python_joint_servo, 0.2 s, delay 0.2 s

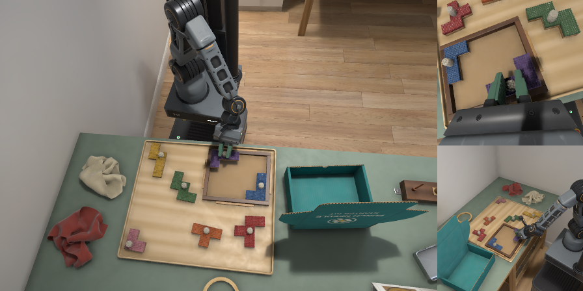R joints -52 6 136 -82 37 -56, 383 232 71, 73 -4 -68, -5 -100 0, 19. Torso joints 373. Base. Camera 806 371 1066, -41 -15 -90, -23 97 -6
arm.servo_j([-0.911, 0.106, 2.381, -1.430, 0.649, -0.974])
arm.gripper.move(0.019)
torso.move(0.373)
base.move(0.000, 0.000, 0.000)

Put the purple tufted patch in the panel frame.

arm.servo_j([-0.912, 0.114, 2.382, -1.443, 0.646, -0.959])
arm.gripper.move(0.000)
